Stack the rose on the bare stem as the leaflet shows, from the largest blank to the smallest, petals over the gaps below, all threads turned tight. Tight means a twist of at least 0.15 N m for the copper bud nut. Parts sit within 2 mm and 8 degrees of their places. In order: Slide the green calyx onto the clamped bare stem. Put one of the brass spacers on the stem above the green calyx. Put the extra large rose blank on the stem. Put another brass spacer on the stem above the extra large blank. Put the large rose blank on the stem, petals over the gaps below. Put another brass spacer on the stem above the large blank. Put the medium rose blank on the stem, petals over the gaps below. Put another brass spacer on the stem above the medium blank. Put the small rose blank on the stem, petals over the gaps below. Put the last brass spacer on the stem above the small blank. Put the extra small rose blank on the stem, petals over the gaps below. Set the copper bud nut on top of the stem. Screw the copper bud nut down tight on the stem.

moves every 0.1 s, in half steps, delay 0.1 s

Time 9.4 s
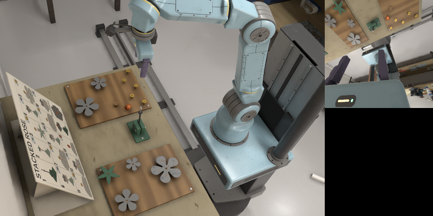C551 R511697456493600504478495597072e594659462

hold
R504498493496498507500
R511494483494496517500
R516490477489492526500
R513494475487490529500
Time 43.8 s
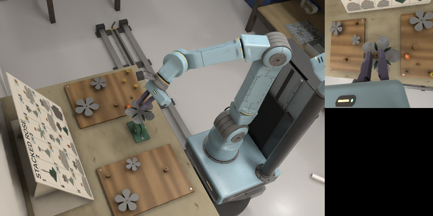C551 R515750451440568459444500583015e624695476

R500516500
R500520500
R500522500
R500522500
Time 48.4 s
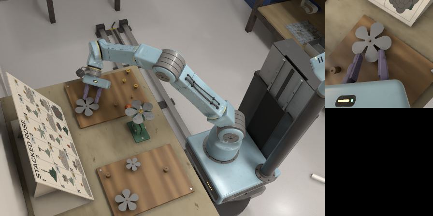C551 R463785479480563425404501526039e539727479

R500498500
hold
hold
R500500500500500500484
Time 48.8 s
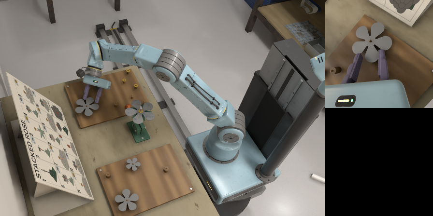C551 R463785479480563425404501526039e539727478

hold
hold
hold
hold
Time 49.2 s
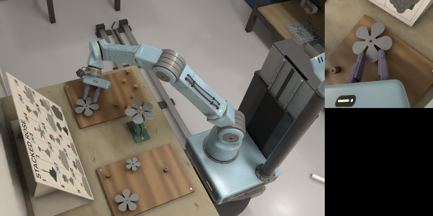C551 R463785479480563425404501526031e539727478

hold
R500498500500500500490
R500490500
R500480500
R500470500
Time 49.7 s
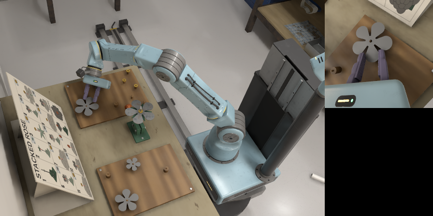C551 R463784479480563425404501526030e539727478

R500468500
R500478500
hold
hold
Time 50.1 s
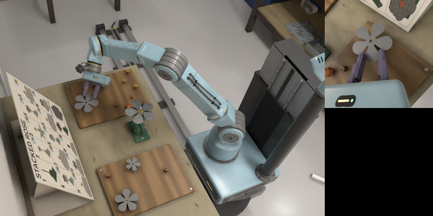C551 R463778479480563425404501526030e541725478

R512468495
R525434490500498500500
R548418482500496500500
R563424474498496499500
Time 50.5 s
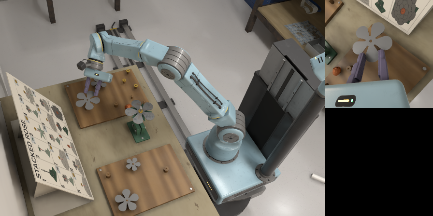C551 R465771478480563425403500526030e544722478

R577430468498496499500
R585440465498494499500
R589448463498494499500
R591454464500494500500
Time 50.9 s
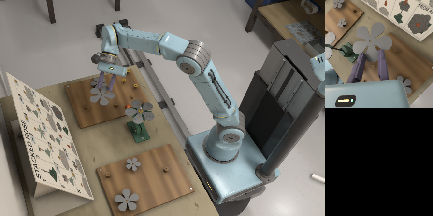C551 R481756472482562423403501523030e561709473

R595462464500494500500
R596472462499496497500
R593486463499496497500
R582502468
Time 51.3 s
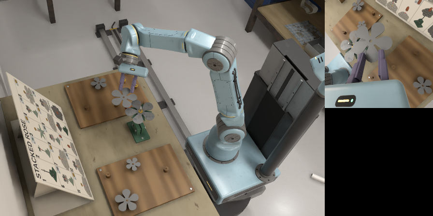C551 R502748463485561422402501520030e581699470

R555516477
R529524488
R509518496
R503506499500498500500
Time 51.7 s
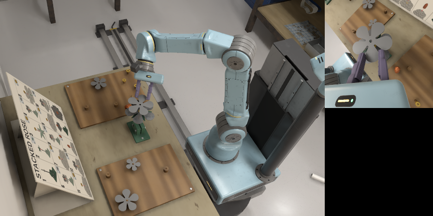C551 R514751458486561422402502519030e593696469

hold
hold
R500504500
R500508500
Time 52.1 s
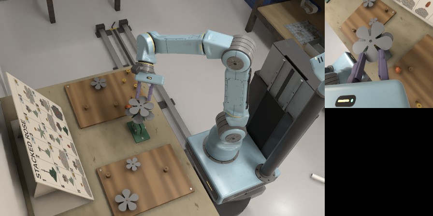C551 R515752458487561422402501518030e593696469

R500512500
R500516500
R500518500
R499516502
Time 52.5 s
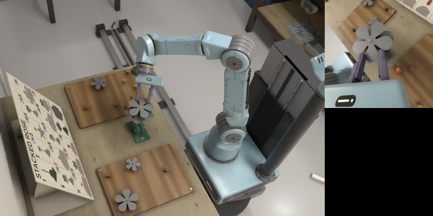C551 R515754458487561422402502518030e592696469

R499512502
R499508502
hold
hold
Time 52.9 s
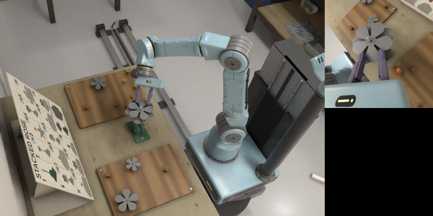C551 R515757458487561422402502518030e591697469

hold
R499500502500500500510
R499500502500500500508
hold
hold
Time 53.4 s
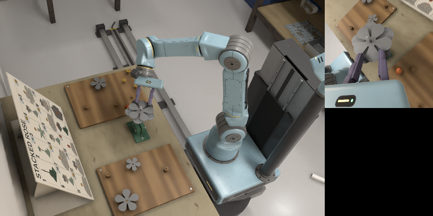C551 R514757458487561422402502518039e591697469

R498496499
R498492499
R500488513500506500500
R504486540501514498500
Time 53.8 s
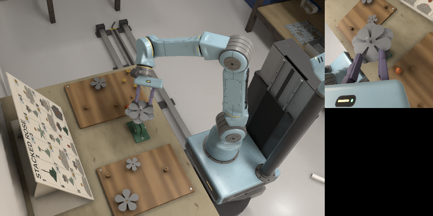C551 R514756458487561422402502518038e591697469

R507490560503522499500
R506500566503528499500
R505510568504534497500
R504516570505536498500
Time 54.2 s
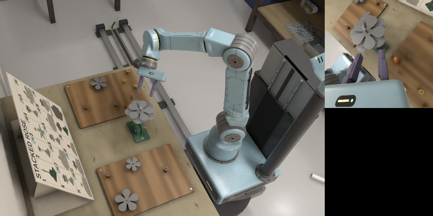C551 R515754469476562426405502532038e595696471

R506518566504534500500
R505522568503534499500
R504526567504536497500
R502530566504536497500
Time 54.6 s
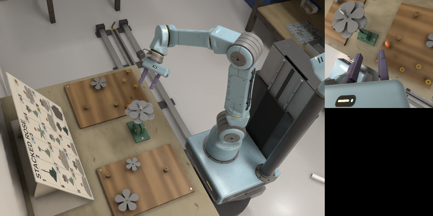C551 R517758484458564436417502556038e599696472

R503532564505536498500
R502538562505534498500
R499540558505534498500
R494548555504536497500
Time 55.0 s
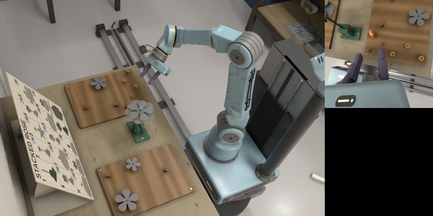C551 R517765498444567451435501576038e599696473

R491550543503528499500
R488548523503514499500
R490536511500506500500
R496516503500502500500
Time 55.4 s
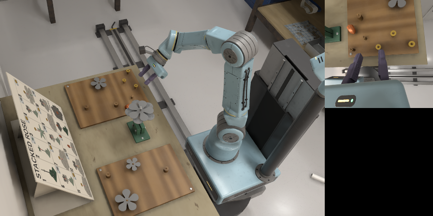C551 R516775507437568464450500587038e593697475

hold
hold
hold
R487516491500500500486
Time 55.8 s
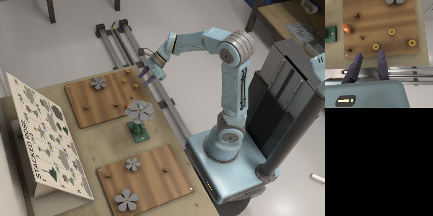C551 R515778508436568465452500588038e592697475

R475532483
R472532484
R482520491
R492510494
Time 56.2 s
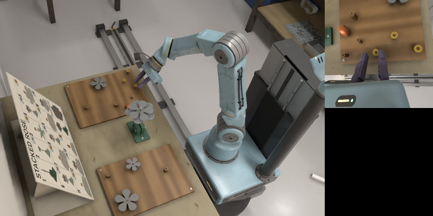C551 R511783505436569465452500588024e587698475

hold
R501500498
hold
hold
R500500500500500500484
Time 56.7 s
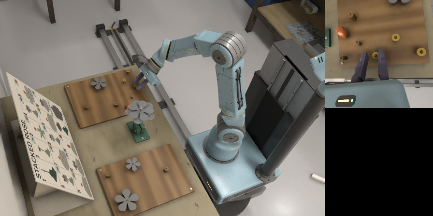C551 R510784504436568465452500588024e585699475

hold
hold
hold
hold
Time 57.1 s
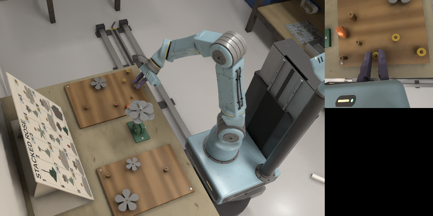C551 R510784504436568465452500588015e585699475

hold
R500496500
R500486500
R501468494
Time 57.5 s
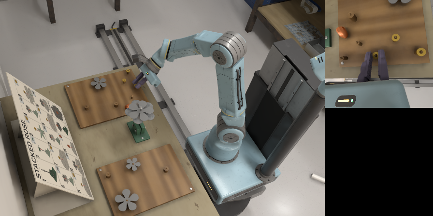C551 R510783504436568465452500588015e586698475

R502444483500498500500
R504426466500496500500
R505424446500496500500
R507430429500496500500
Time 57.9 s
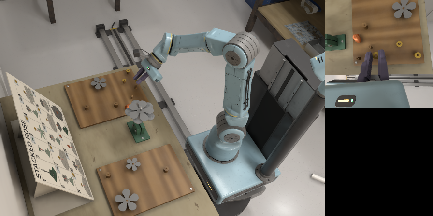C551 R511771499437568464450500587015e595696473

R508436419500494500500
R508444414
R508450410500496500500
R510454406502494501500
